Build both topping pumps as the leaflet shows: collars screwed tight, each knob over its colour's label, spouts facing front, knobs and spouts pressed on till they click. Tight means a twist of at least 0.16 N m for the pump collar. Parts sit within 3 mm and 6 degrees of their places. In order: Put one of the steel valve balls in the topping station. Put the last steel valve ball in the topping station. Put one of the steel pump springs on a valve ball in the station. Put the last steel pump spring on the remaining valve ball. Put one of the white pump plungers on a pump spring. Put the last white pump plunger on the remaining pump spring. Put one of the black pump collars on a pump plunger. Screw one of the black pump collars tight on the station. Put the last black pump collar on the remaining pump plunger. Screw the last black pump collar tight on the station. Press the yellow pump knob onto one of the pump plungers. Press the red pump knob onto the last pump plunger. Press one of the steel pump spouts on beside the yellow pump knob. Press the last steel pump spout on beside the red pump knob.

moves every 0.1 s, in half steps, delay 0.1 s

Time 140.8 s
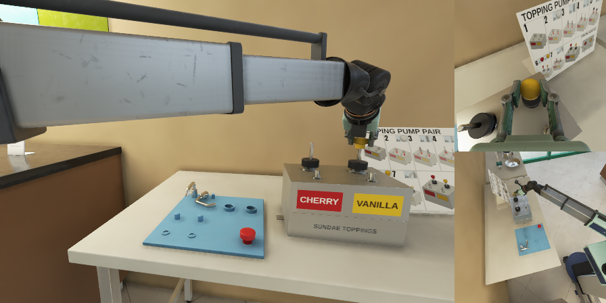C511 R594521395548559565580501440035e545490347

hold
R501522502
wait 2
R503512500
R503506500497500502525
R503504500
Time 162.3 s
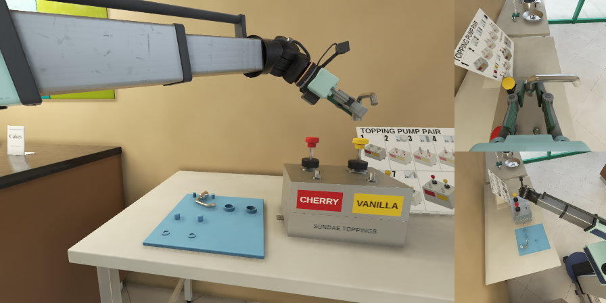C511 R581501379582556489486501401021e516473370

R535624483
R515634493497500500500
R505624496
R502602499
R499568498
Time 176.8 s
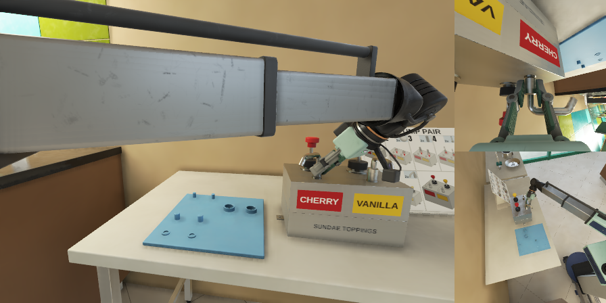C511 R560538379462572558416500445021e559497335

hold
hold
hold
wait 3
R507482490487500490504
R513464480474498480500
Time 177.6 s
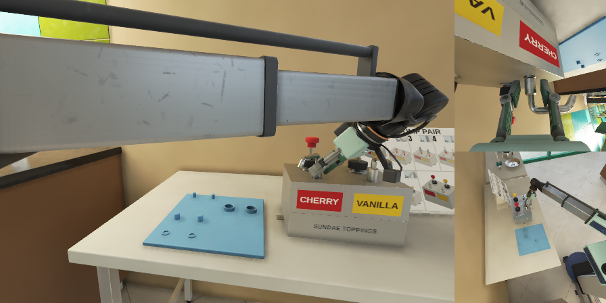C511 R560538378462572558416500445038e559497335

R514444476464498470500
R511438479460498465500
R505436486460498465500
R499438493460498465500
R492446503458498465500
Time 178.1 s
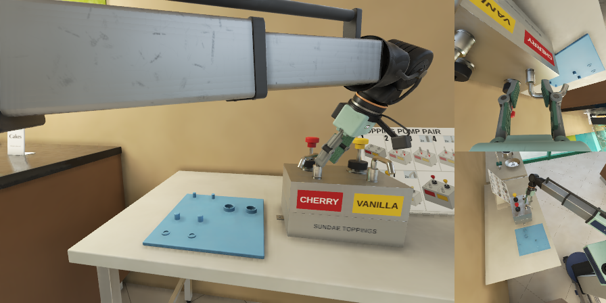C511 R562528375476588541417504444042e554481341

R487454513458496465500
R482462519458496465500
R479472522459496463500
R475480527460498465500
R474488528460498465500
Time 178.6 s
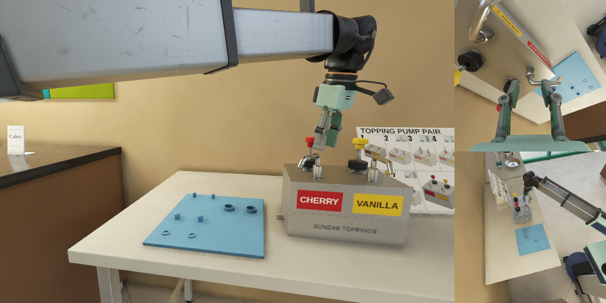C511 R560520377498599515420507441042e540468355

R473496531459498463500
R475502530458496465500
R475508530458496465500
R476514528458496465500
R478520527460498465500
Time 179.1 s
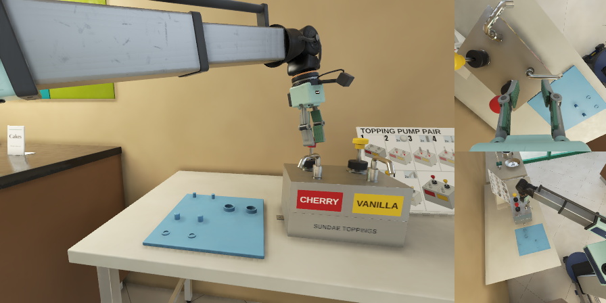C511 R555519382521597487423509437042e524468374

R480522523460498465500
R483526521460498465500
R487530515459496463500
R491532515459496463500
R493532510459496463500
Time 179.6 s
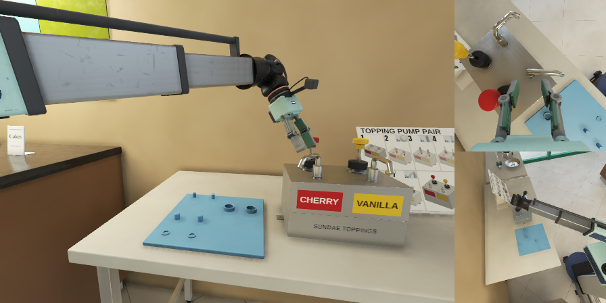C511 R551523386543582463426509433042e510480390

R496530508459498463500
R496528505462498467500
R498520504472498476500
hold
hold
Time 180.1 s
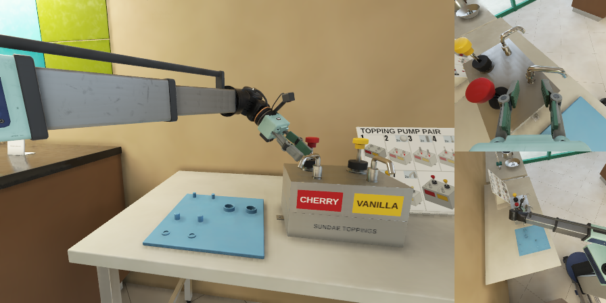C511 R550529388560558446429508430042e500497400

R500502500
R500502500499500498500
hold
R500500500
hold
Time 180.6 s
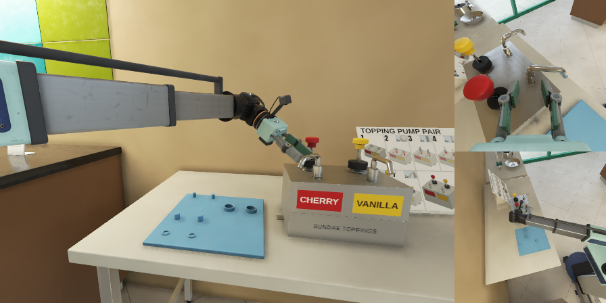C511 R550530388562555444430507429042e499499401

hold
R511510489
R523522477
R534532466
R537534463500498500500
R534530469
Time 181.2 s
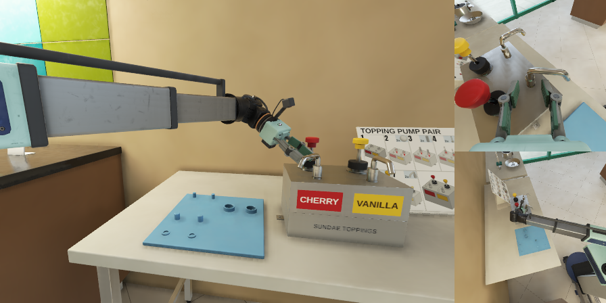C511 R553532385562555444430507429042e502501398

R524524476
R515514486
hold
hold
R502502499500500500460
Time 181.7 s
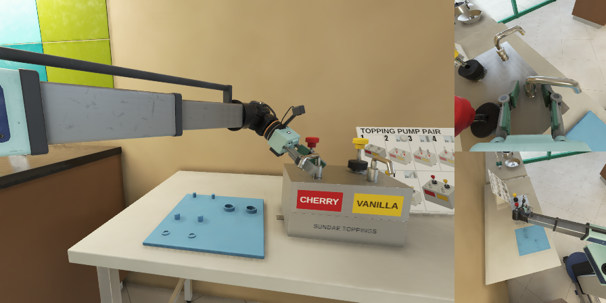C511 R558536381562555444430507429043e505505394

R502500499500500500460
R500500500500500500460
R500500500
R500500500500500500471
hold
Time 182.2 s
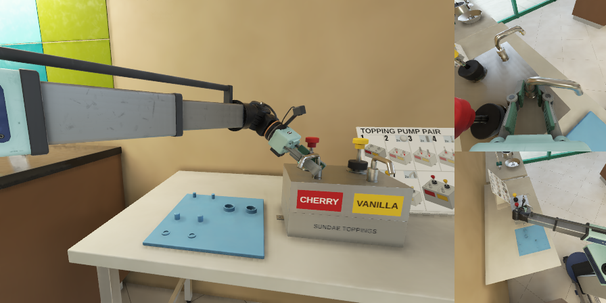C511 R558537381563555444430507429021e506505394

hold
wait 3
R499500498498484501500
R499500498497466502500
R499500498495452504500
R499500498495446504500
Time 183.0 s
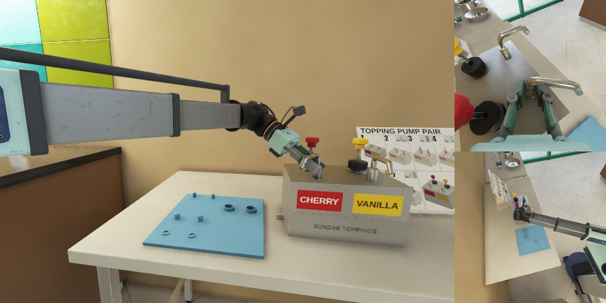C511 R558537381568555451438506422021e504505392

R499500498494444502500
R499500498494442502500
R499500498492442503500
R499500498494442505500
R499500498495442504500
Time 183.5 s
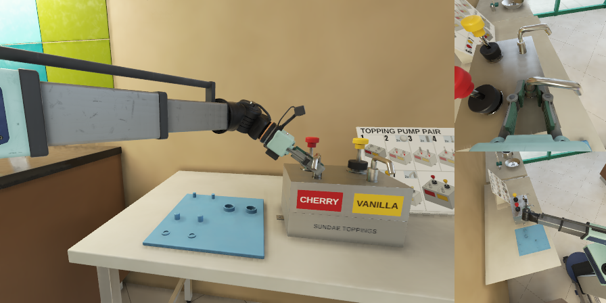C511 R558537381580555477471502404021e496505377

R500500497495446504500
R499498498496460501500
hold
hold
hold
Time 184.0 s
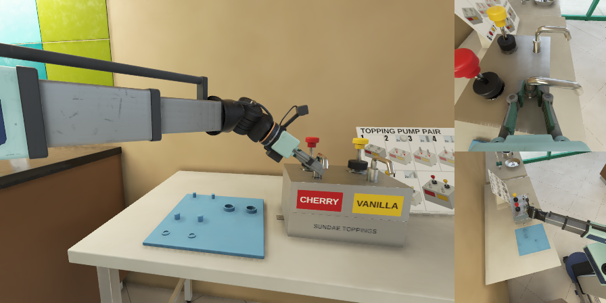C511 R558537381583556499499499400021e493505364

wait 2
R499502498
R499508498
R499510498
R499514498
R499514498500500503500
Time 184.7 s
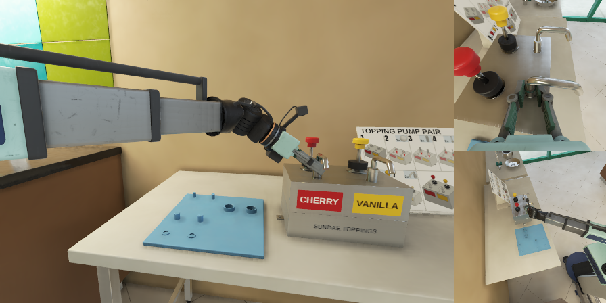C511 R558537381584555500500499400021e493505363

R499516498
hold
hold
R500516497
hold
hold
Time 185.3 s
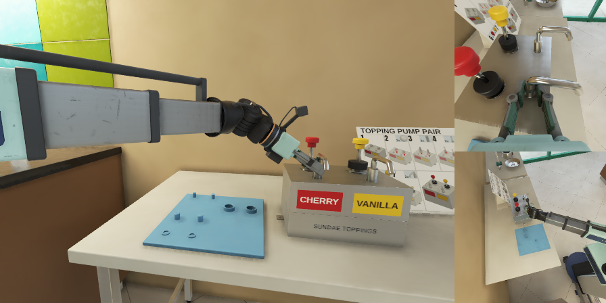C511 R558537381584555501501500400021e492505363

hold
R499510498
R499504498498502504517
hold
R499502498
hold
R501498502
hold
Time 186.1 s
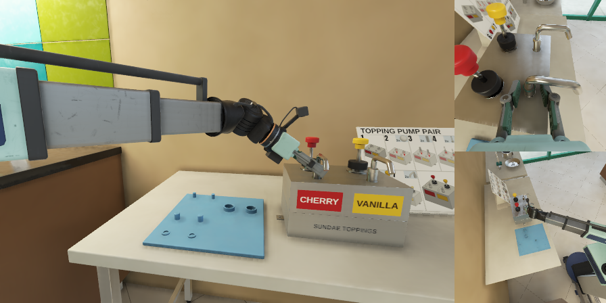C511 R558537380583556500500499400038e493505363

hold
hold
R474480500500500500540
R447458500500500500540
R427432501500500500540
R423416499500500500540
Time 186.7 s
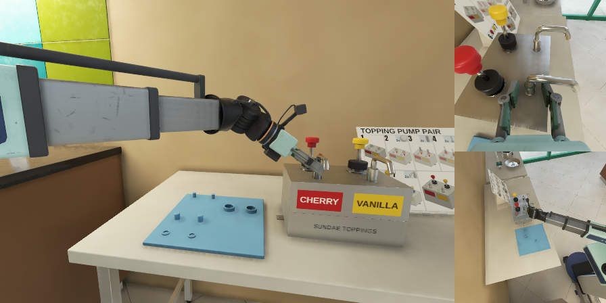C511 R555535381583556500500499400051e490503363

R432404500500500500521
R440396501
R454402500
R464416500
R478444502
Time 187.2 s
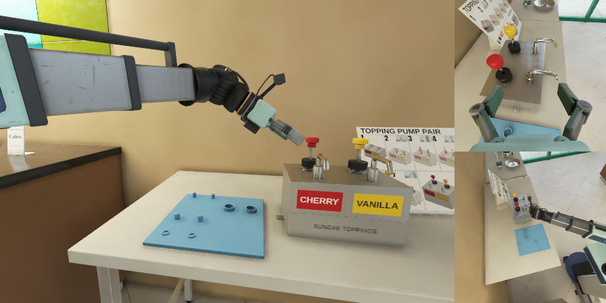C511 R542517380583556500500499400096e478487362

R490468500
hold
hold
hold
R500500500
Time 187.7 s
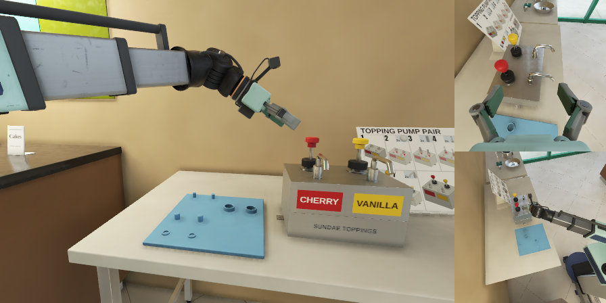C511 R539510381583556500500499400096e476481362

hold
hold
hold
hold
hold
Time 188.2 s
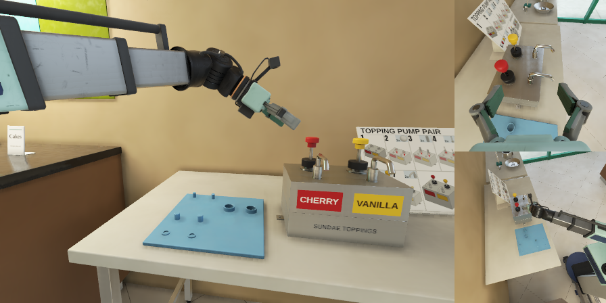C511 R539510381583556500500499400096e476481362

hold
hold
hold
hold
hold
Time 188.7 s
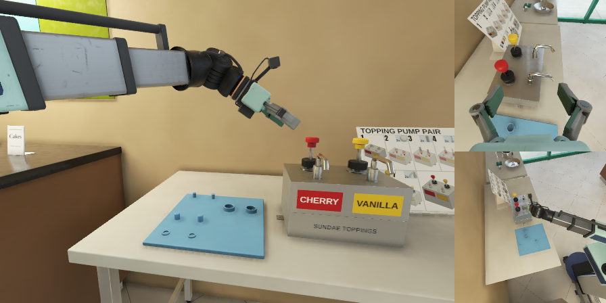C511 R539510381583556500500499400096e476481362

done
